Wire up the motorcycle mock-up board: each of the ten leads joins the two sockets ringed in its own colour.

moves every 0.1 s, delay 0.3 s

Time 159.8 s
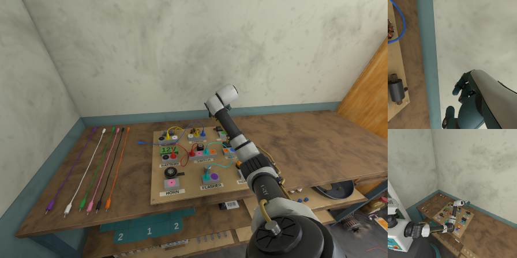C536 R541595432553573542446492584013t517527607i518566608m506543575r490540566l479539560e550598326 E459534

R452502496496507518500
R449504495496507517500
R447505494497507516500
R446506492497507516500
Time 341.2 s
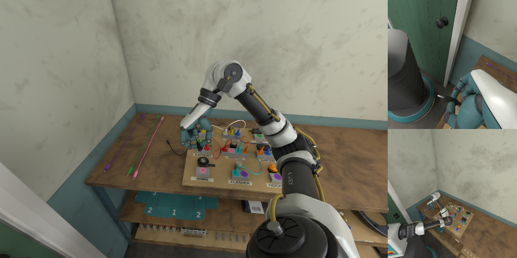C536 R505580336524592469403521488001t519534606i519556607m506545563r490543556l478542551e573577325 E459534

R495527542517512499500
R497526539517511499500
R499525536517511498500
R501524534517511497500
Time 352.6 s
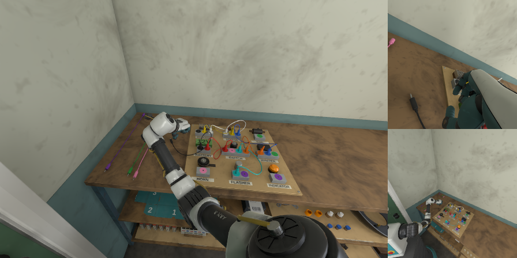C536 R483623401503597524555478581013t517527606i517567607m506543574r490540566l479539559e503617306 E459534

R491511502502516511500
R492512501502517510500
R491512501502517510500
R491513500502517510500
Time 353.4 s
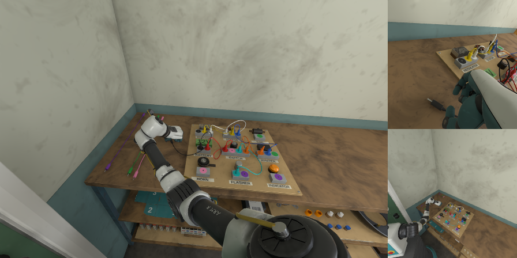C536 R475635404487594533590497543013t517527606i517567607m506543574r490540566l479539559e495611308 E459534

hold
hold
R497503507500501499500
R495509513
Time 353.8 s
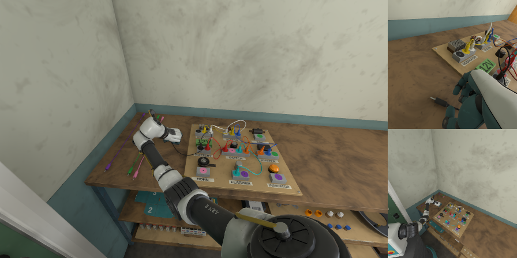C536 R474637404485593534592500538013t517527606i517567607m506543574r490540566l479539559e494611308 E459534

R496514510
R499516502
R501512499
R501508498
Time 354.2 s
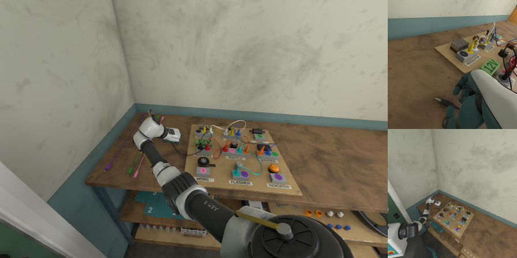C536 R472641408487593534593499537013t517527606i517567607m506543574r490540566l479539559e493606311 E459534

R500503498
hold
R500501499
R500501499
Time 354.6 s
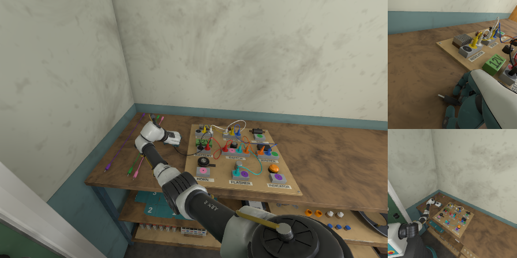C536 R472645408486593535593500537013t518528606i517567607m506543574r490540566l479539559e493607311 E459534

Rt500504501i501496501
hold
Ri500495501
R500501498500500500500i500495500
Rt499502500i500495500
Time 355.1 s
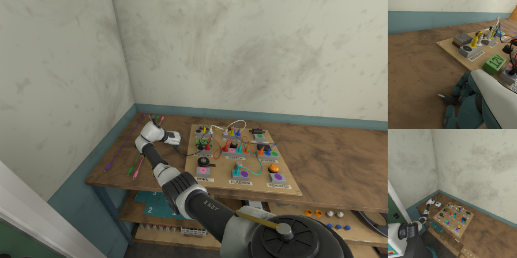C536 R472645408486593535593500537009t518530606i518564608m506543574r490540566l479539559e493607311 E459534

Rt500502500i501495500
Rt500503500i501495500
Rt500501500i500499500
Rt500504498i501496497m500500499r500500499l500500499
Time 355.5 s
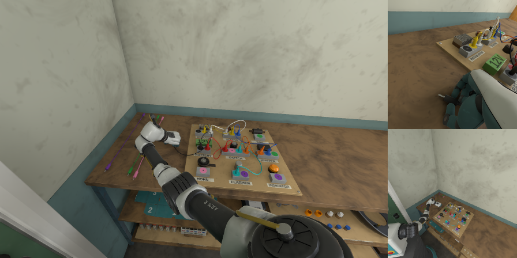C536 R472645408486593535593500537004t518532606i518559608m506543574r490540566l479539559e493607311 E459534

Rt500509495i501491494m500500497r500500497l500500497
R500500498t501513494i502488493l501500497
R500494498m500500497r500500497
R500487498t501512494i503488494m500500497r500500497l501501498
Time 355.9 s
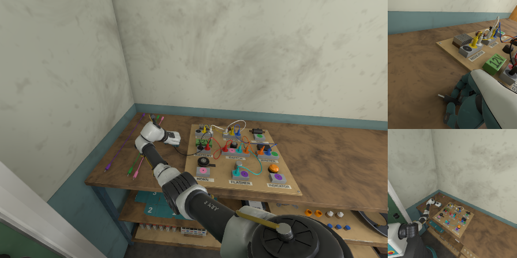C536 R472645408486593535593500537001t518534605i519557607m507543573r490540565l478539558e493607311 E459534

R500476499t501511495i502489495m500500497l501501498
R501470499500499499500t500506497i501493497m500500497r500500497l500500498
R507472503498494495500t500505498i501494497m500500497l500500498
R513479508496490490500m500500497r500501497l500500498
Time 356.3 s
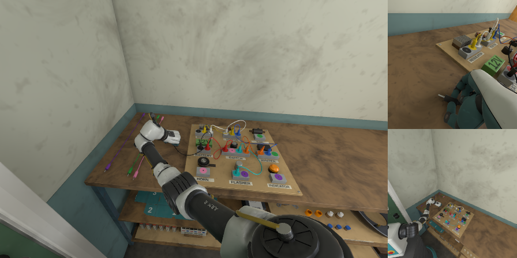C536 R472641408486593534593500537000t518535606i519556607m507544569r490540561l479540555e493607310 E459534

R516482510495487487500m500500497l500501498
R515483510495487487500r500501498l500501498
R515483510495487487500m500501498r500501498
R515482509495487487500
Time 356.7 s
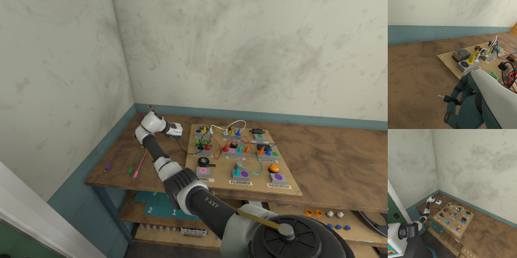C536 R478631411495596527585489552001t518534606i518557608m507544565r490541558l479541552e494604314 E459534

R515482508495487487500
R515482508494487488500m500501499r499502499l500501500
R515483507494487488500
R515483508494487487500
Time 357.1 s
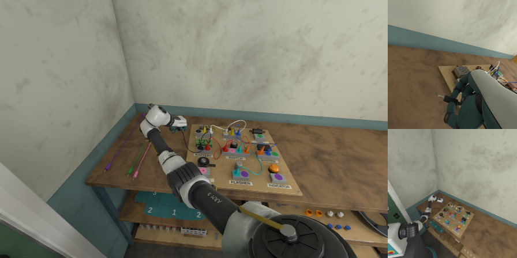C536 R484625415508597521572480566001t518534606i518557608m507545563r490542556l478541551e496601317 E459534

R514484507495488487500
R514484507495488487500
R515484506494488487500
R515485506494488486500
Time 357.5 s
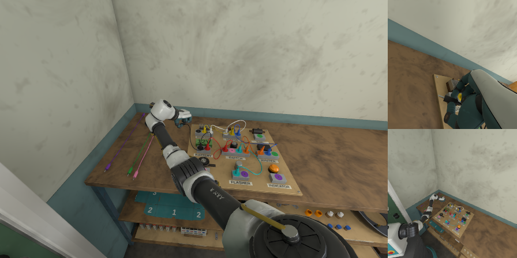C536 R491619419522596515555475580002t518534606i518557608m507545562r490543556l478542551e499599320 E459534

R515488506494488486500
R515490506494488486500
R516493505493489487500
R517496504493489487500
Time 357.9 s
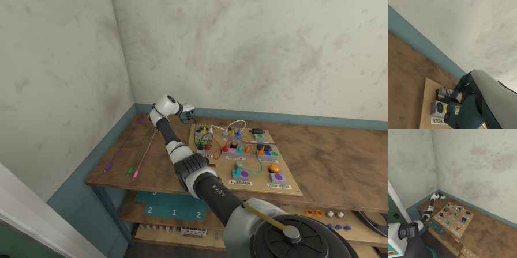C536 R498613422539591512534474590002t518534606i518557608m507545562r490543556l478542551e501597323 E459534

R518499503492489486500
R517503502492489486500
R517506502492490486500
R518507502492490486500
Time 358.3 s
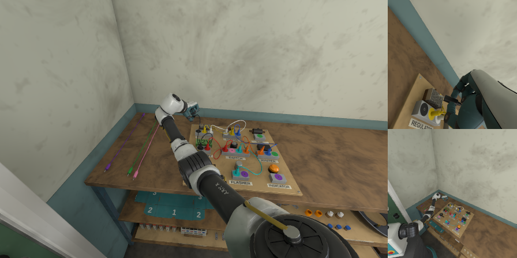C536 R506612425557582509511481598002t518534606i518557608m507545562r490543556l478542551e504597324 E459534

R517508502492490487500
R515509501493490488500
R510516500496494492500
R504522498
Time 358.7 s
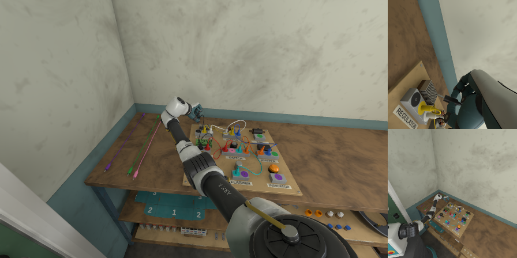C536 R514616426571570510494493600002t518534606i518557608m507545562r490543556l478542551e508599324 E459534

R500520498
R499514498500500500500
R499506498
hold
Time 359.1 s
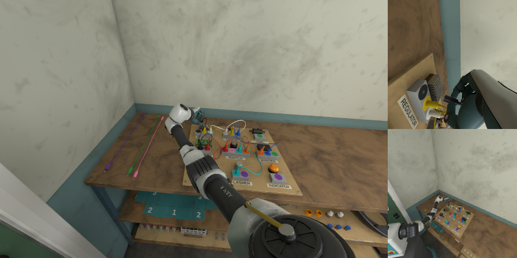C536 R516624426574567510490496599002t518534606i518557608m507545562r490543556l478542551e510602323 E459534

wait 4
R501496499
hold
hold
hold
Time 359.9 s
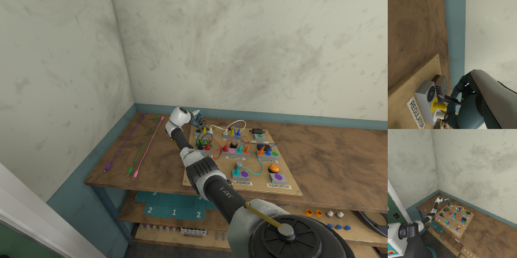C536 R516626426574567510490496599002t518534606i518557608m507545562r490543556l478542551e510602323 E459534

R499504497
R499509497499500500500
R499509497
R499504498
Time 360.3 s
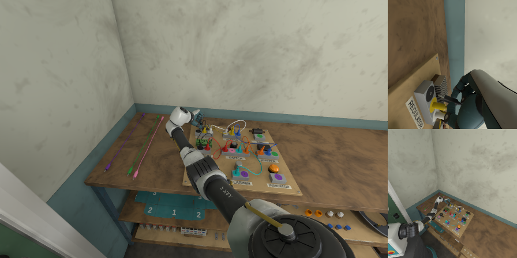C536 R516627426574567510490496599002t518534606i518557608m507545562r490543556l478542551e510602323 E459534

R499501498
R500500498
R499499498
R499499497
